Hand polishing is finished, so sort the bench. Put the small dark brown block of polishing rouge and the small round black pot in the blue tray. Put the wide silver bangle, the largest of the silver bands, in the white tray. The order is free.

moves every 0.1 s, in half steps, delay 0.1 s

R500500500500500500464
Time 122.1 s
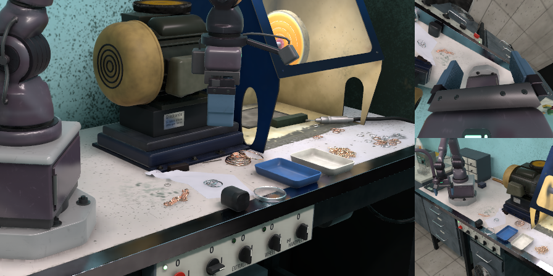C517 R510571512500600500496500400094e448481526

R498508515500494500500
R494520538500486497500
R489532563500472494500
R485540583501460492500
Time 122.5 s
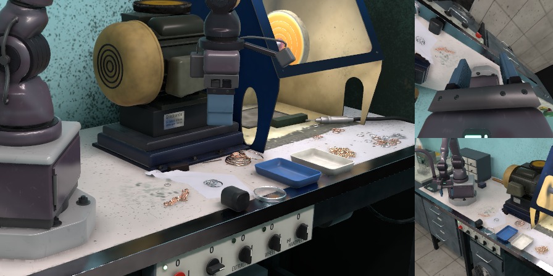C517 R509574518501600500503500400058e448481527

R483544590502450490500
R485544588503446489500
R487540584506446489500
R487538581506444489500
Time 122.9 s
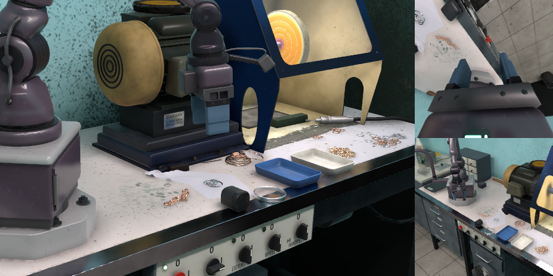C517 R505583537508600504540500408058e449481530

R486536577506444489500
R486534574508446491500
R487534573509446492500
R486534571510446494500
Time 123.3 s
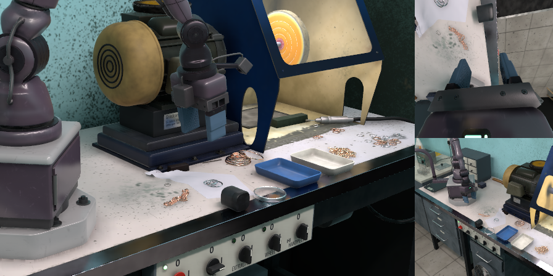C517 R502591554512598513574500433058e454482531

R486532571512446495500
R486532571510444496500
R486534571510444496500
R483534571513446497500
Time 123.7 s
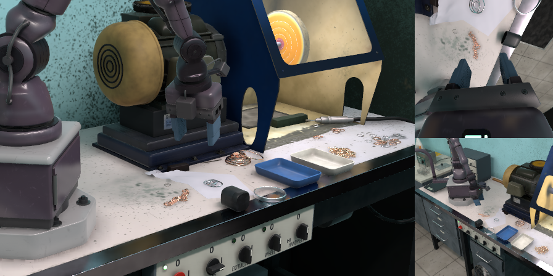C517 R499598570508597525595500469058e463487531

R484534573511446498500
R483536574511446501500
R480538580511444501500
R478542584513446502500
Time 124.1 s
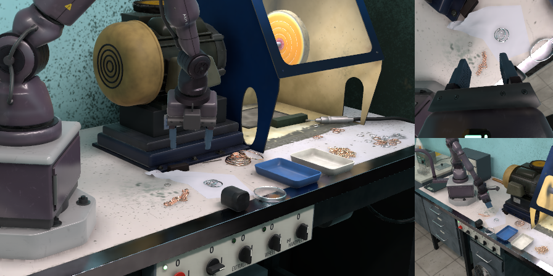C517 R495606586496594534599501510058e476496532

R478544587513448502500
R478546587510452502500
R481542575507462502500
R485534556505476503500
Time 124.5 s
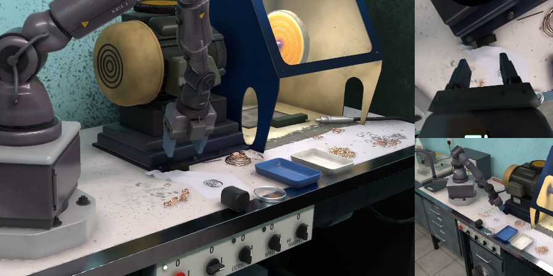C517 R491616605481591537588500547058e489511539

R493520531503488503500
R497508511
hold
hold
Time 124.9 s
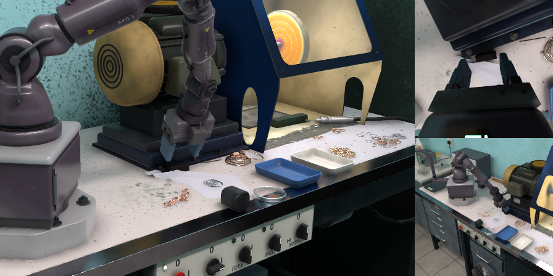C517 R489620610476590537584500554058e492519545

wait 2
R500512506500496500500
R499526511500492500500
R496530514500492500500
R495526512
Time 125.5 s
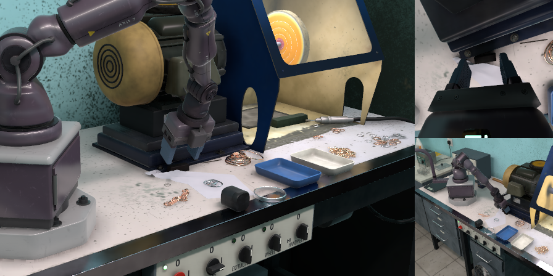C517 R489623611475590536583500556058e493522546

R495520507
R497514505
R500508503
R499504501
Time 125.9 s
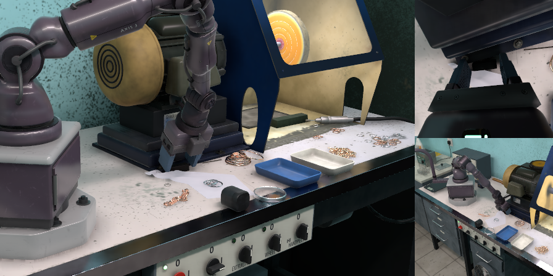C517 R488627613474590536582500558058e494525549

hold
R500502500500498500500
R500500500500498500485
hold
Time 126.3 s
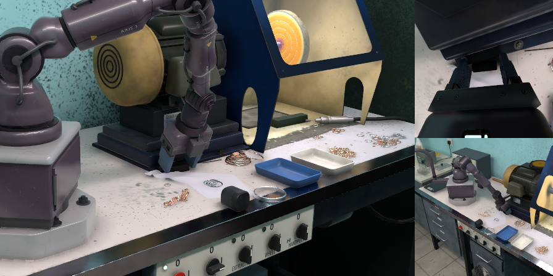C517 R488628614474590536581500558058e494526549

hold
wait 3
R520484493500506500500
R545468487500514500500
R567466486500530500500
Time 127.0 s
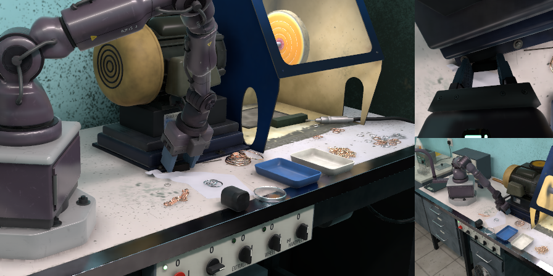C517 R489627613475590536582500557048e494525548

R577474488500548500500
R581480489501556499500
R574486490500558500500
R568488493500560500500
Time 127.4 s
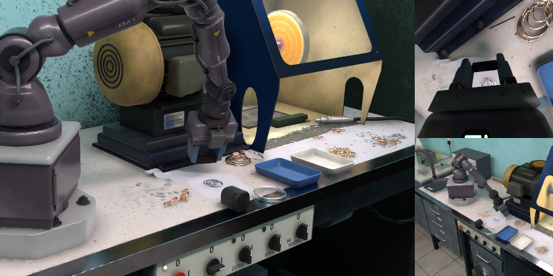C517 R505621610487590542596500529048e493521543

R567490494500560500500
R566492493499558499500
R566494493499558499500
R567494491500558500500
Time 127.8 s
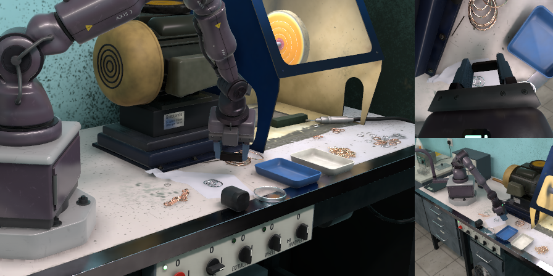C517 R520618609507590543599500484048e491517547

R570496491500558500500
R573498492500556500500
R573500492499552499500
R564504491500542497500
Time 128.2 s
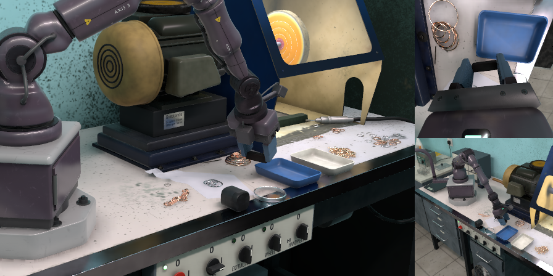C517 R535618607524590536583501444048e488517556

R550508493501528499500
R527508497500514500500
hold
R500500500
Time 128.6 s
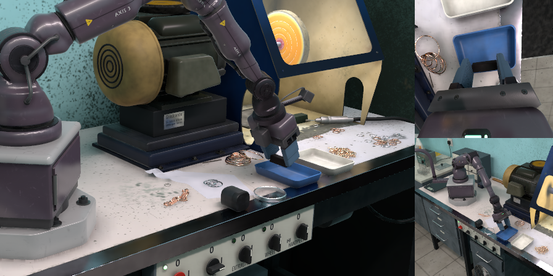C517 R546619606532590530568500427048e487521562

R499500499500500500500
hold
R500500500
R501506499
R504520499
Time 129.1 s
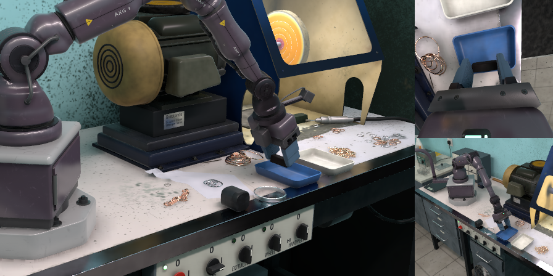C517 R546619606532590530568500426048e487521562

R504528499
R501528499
R501524499
R501518499
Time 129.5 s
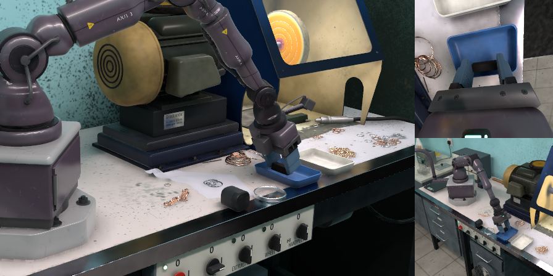C517 R547624605532590530568500426048e489525562

R500510500
R500504500
R501502501500500500512
hold
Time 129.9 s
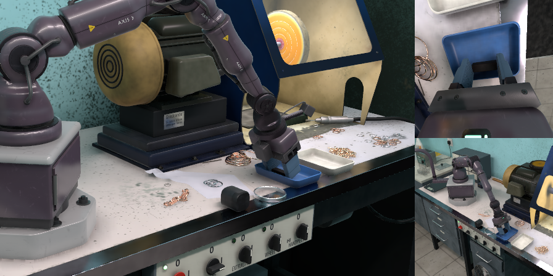C517 R547627605532590530568500426048e490527562

hold
hold
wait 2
R492480491
R486460478499500501500
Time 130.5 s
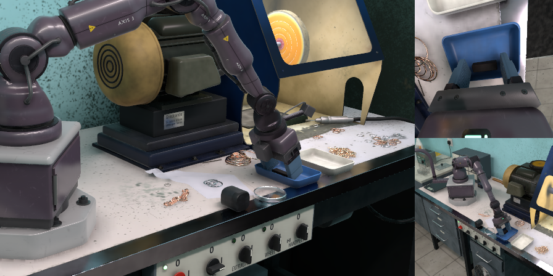C517 R547627605532590530568500426060e490527563

R471452456497500503500
R456458432494500505500
R447468419492500509500
R443480412491500511500
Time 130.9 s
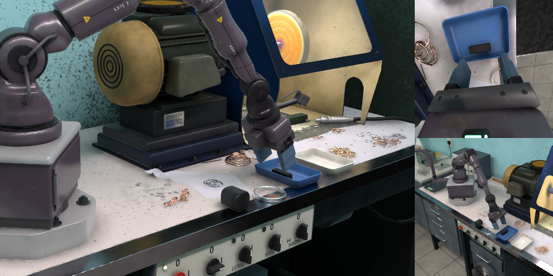C517 R541618596531591528568500426060e486515557

R440490409491498511500
R439496410491498511500
R441500413491500511500
R448506420492500509500
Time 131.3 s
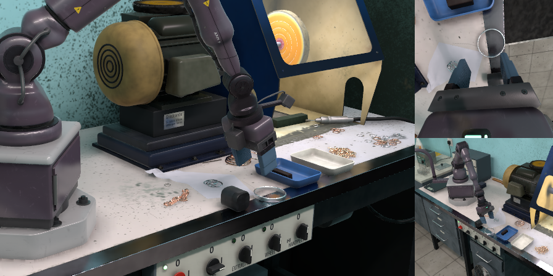C517 R528615577524595522568500427060e482505546

R461512438494500505500
R473514457497500503500
R486510478
hold
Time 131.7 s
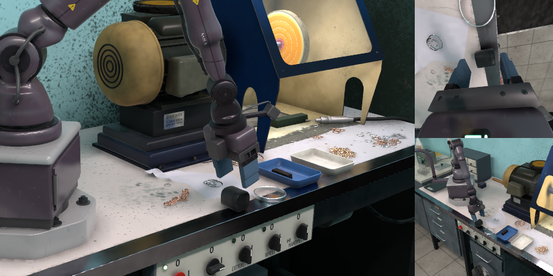C517 R519616563520596518568500427060e481502538

R500500500499500501500
hold
hold
R501518501500502500500
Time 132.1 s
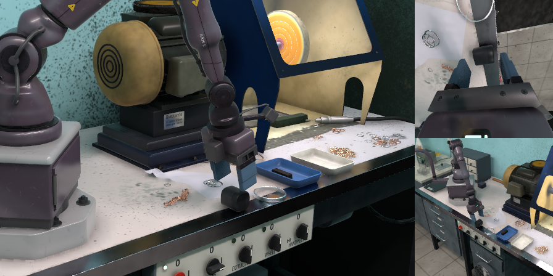C517 R519617562519597518568500427060e481502538

R504536502500504500500
R503540500500504500500
R501536501
R501528501500502500500
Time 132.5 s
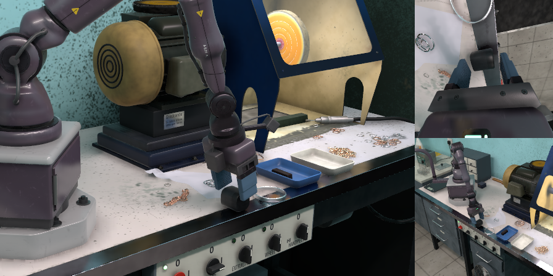C517 R519623562519597517567500425060e485506539

R500520500
R500512500
R500506500
hold
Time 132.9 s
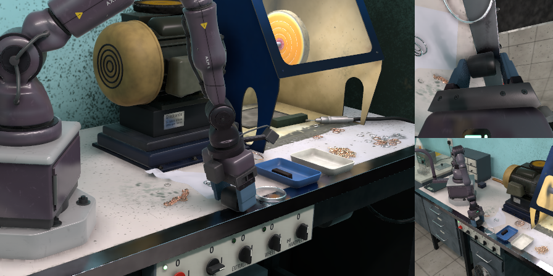C517 R519628563519597517566500425060e488510540

hold
R500500500500500500478
hold
hold
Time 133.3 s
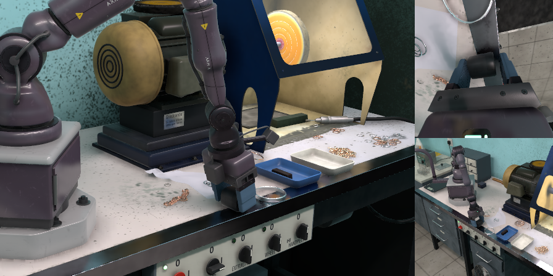C517 R519628563519597517566500425048e488510540

hold
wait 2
R510482515
R522466534
R539462556
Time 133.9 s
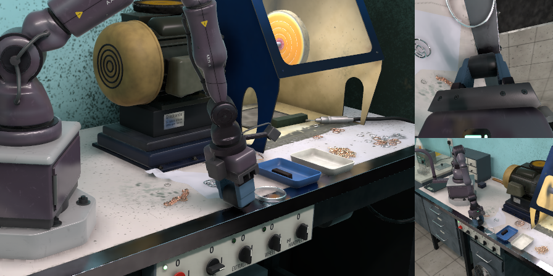C517 R521625565519597517566500425043e487510541

R554468575
R561474590500498500500
R563482592e498530564
R564488593e502540562
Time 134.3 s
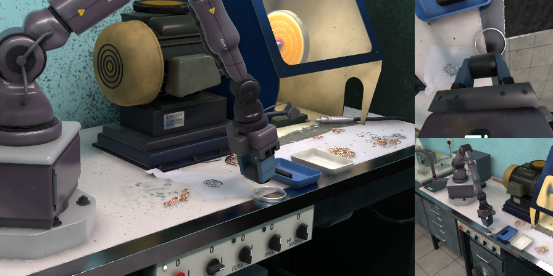C517 R533619582519597517566500425043e485510552

R564492593501498499500e505550557
R561496590e510560550
R556500584
R546506564
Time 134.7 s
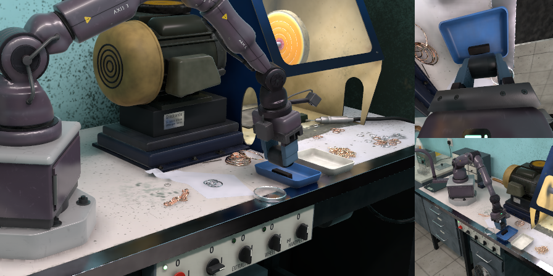C517 R546617602519597517567500426043e486521564

R531510544
R516508521
R505502506
hold
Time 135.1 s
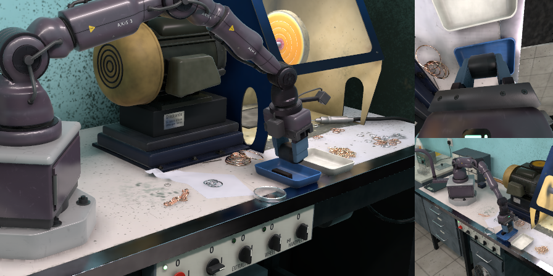C517 R551619610519597517567500426043e487531570

hold
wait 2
R501514499500498500500
R504526499
R503530500
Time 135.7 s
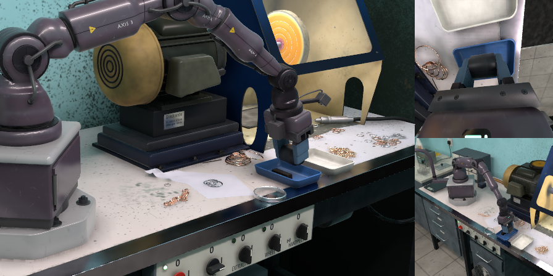C517 R552621610519597518568500426043e488532569

R500526500
R500522500
R501514499
R500508500500498500500
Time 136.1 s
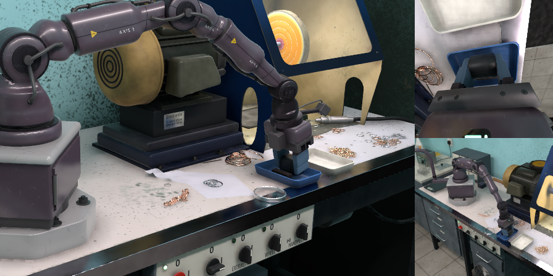C517 R552626610519597518568500426043e489537570

R500504500500498500512
R500502500
hold
hold
hold
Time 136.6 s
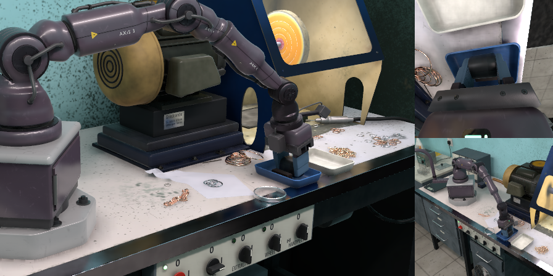C517 R552627609519597518568500427043e489538570

hold
hold
hold
hold
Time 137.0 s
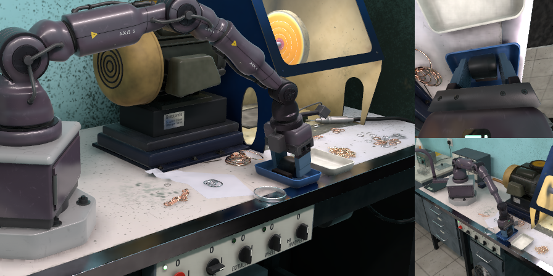C517 R552627610519597518568500427055e489538570

hold
R499476499499506501500
R498450494496512504529
R494440487491528511500
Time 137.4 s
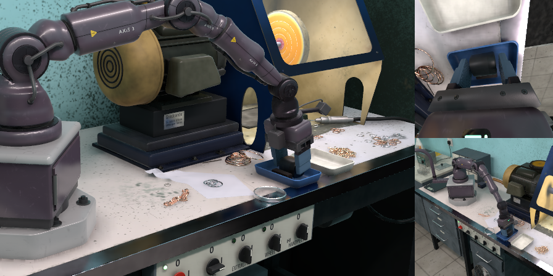C517 R552623609519597517566500425055e489536570

R490444480488544519500
R489450478487550522500
R486456475489552523500
R483462472491552526500
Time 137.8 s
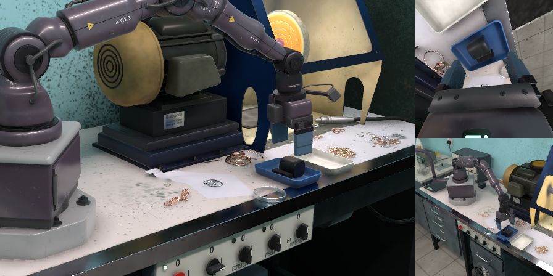C517 R550612605508600504539500408084e486531572

R483468472494552527500
R482474471496552525500
R481478469498552525500
R481484469503552527500
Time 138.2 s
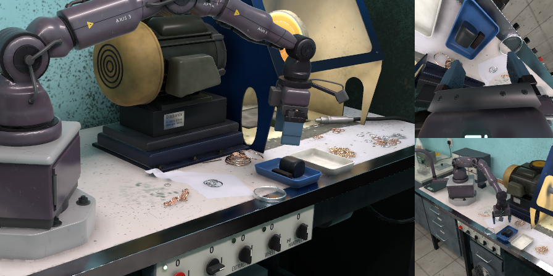C517 R546605599489599500500500400084e487530570

R481488469504552526500
R481492469507552526500
R481496469508552525500
R482502471511552525500
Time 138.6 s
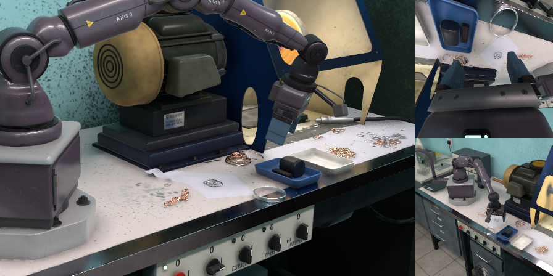C517 R542602592472595512461501408084e489528564

R482508473514552522500
R485514474516550521500
R486520475517550519500
R487528479520552517500
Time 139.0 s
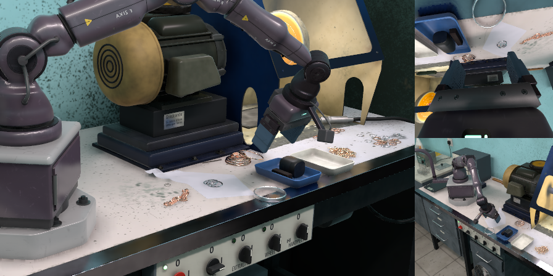C517 R538605586466587534429500430084e491524556

R491536484522552515500e511498464
R495542488522550513500
R499546490521546508500
R500542494517538507500
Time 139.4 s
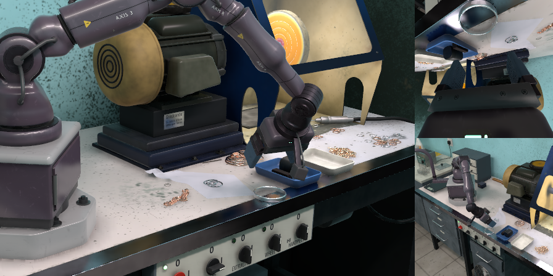C517 R536613583475576560408500462084e494524548

R501534499512526505500
R500520500507514502500
hold
hold
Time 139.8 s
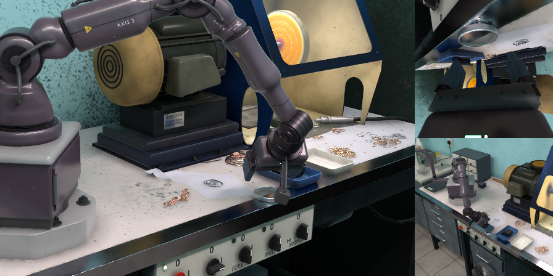C517 R536619582484571569402500478084e496527542

hold
R503514503
R504528504
R501532504
R503528503
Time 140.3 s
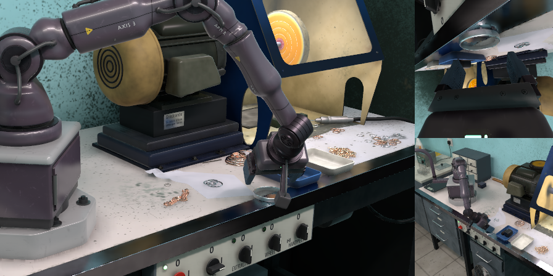C517 R537622583484571569402500478084e497529542

R501522501
R500516500
R500510500
hold
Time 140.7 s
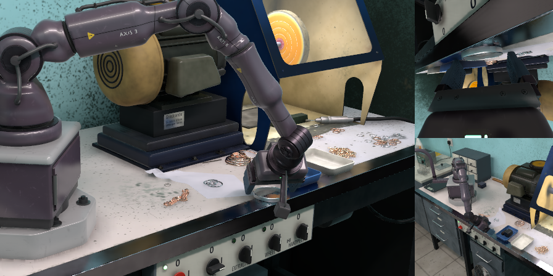C517 R537627583484571569402500478084e498534542

R500502500
R500500500500500500479
R500500500
hold
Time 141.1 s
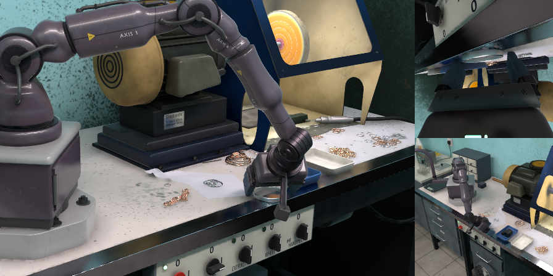C517 R537627583484571569402500478078e498534542

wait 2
R499500501500500500495
hold
R500500500
hold
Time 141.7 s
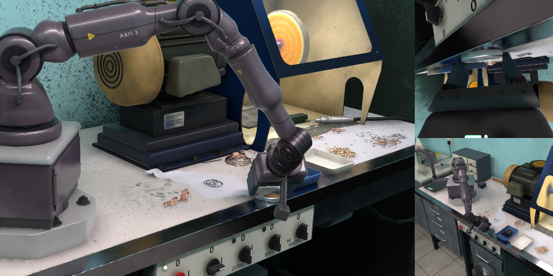C517 R537627583484571569402500478067e498534542

R500496500
R507474507500504500500
R514450519500510500500
R534438545500526500500
R553442568500542500500
